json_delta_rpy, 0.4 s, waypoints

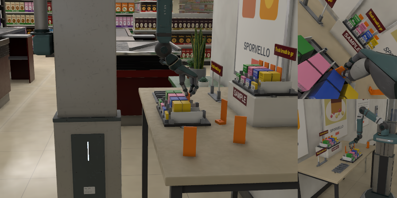R 53 -448 960, -7 -4 -100, 5 -100 4, 0, tips 15 38 124, 21 52 126, 4 52 125. Base. Camera -1610 -104 1348, 97 -9 -24, -9 -100 1

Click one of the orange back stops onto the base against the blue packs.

{"arm": {"position": {"x": -0.3, "y": 1.0, "z": -11.0}, "rotation": {"roll": 0.1, "pitch": 0.0, "yaw": 0.0}, "thumb": {"thumb_x": 7.5, "thumb_y": 46.6, "thumb_z": -31.4}, "index": {"index_x": -3.6, "index_y": -33.5, "index_z": -21.5}, "middle": {"middle_x": 2.1, "middle_y": -18.6, "middle_z": -11.0}}}
